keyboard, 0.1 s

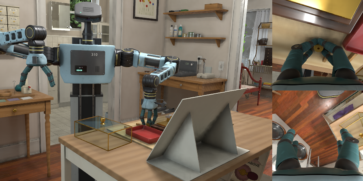R -435 194 1191, 0 100 0, 99 0 14, 112, tips 19 -66 131, 19 66 131, -19 66 131, -19 -66 131. L 81 410 1344, 0 100 0, -53 0 -85, 0, tips 19 6 130, 19 -6 130, -19 -22 132, -19 20 131. Base. Camera 435, 1 18 98, 100 -3 0

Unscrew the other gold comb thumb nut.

L> r4 z25 thumb 0 13 2 index 0 -15 3 middle 0 2 0 ring 0 -1 -1
